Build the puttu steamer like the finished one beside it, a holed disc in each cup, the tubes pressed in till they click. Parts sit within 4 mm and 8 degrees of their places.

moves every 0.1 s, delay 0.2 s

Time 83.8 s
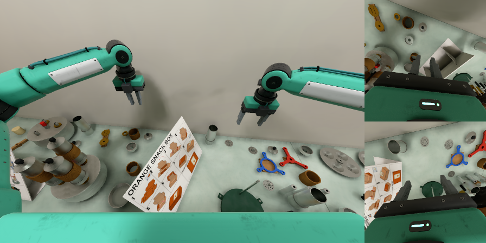C547 R571605343500600500599500490080e649546284 L443595365500600500600500502026e373552310 E500547

B492440482
B493445483
B494451485
B495458488
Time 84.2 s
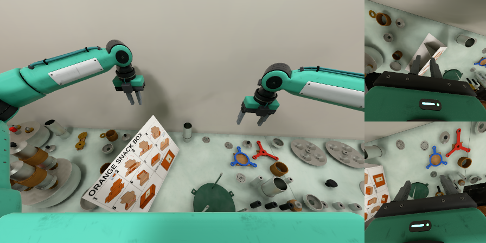C547 R571605343500600500599500490080e644546286 L442595365500600500600500502026e368552310 E500547

B496466490
B497475493
B498484495
hold
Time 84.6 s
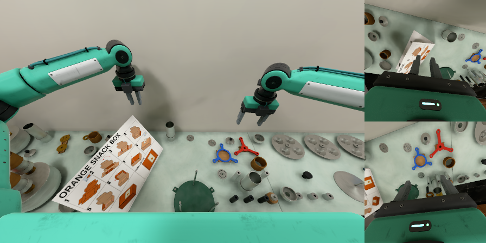C547 R571605343500600500599500490080e644546286 L442595366500600500600500502026e367552310 E500547

hold
hold
hold
hold
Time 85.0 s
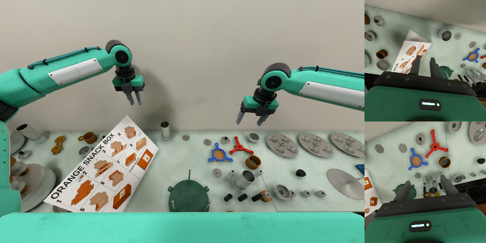C547 R571605343500600500599500490080e644546286 L442595366500600500600500502026e368552310 E500547

hold
hold
hold
hold
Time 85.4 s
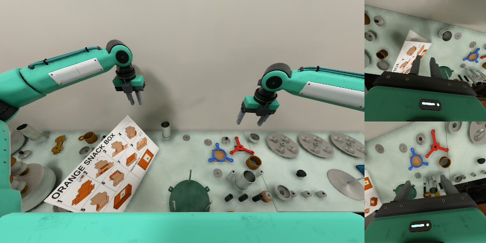C547 R571605343500600500599500490080e645546286 L443595366500600500600500502026e369552310 E500547

R503503501 L505504500
R509508504 L512510501501500500500
R517516509 L523519504502500500500
R523523513 L532527506502500500500
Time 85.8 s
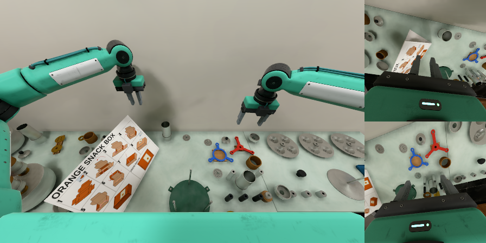C547 R573606344500600500599500490080e646547285 L444596366500600500600500502026e371553311 E500547

R528528517 L538533507503500500500
R530530519 L540534507504500500500
R531531519 L540534507504500500500e531514520
R531531518e500506501 L539535507503500500500e533514519
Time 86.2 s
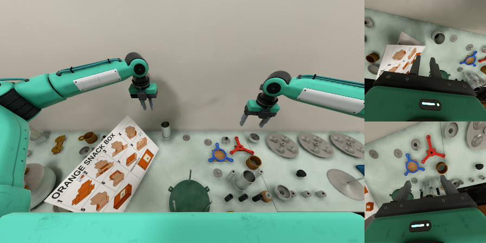C547 R582615350500600500599500490080e647551284 L456607369500600503600500502026e378557317 E500547

R531530518e499508503 L539535507503500500500e534518517
R531529519e498511505 L539534508504500499500e536519516
R531531518e498511506 L539535508504500499500e536517514
R530531518e495512510 L538536508503500500500
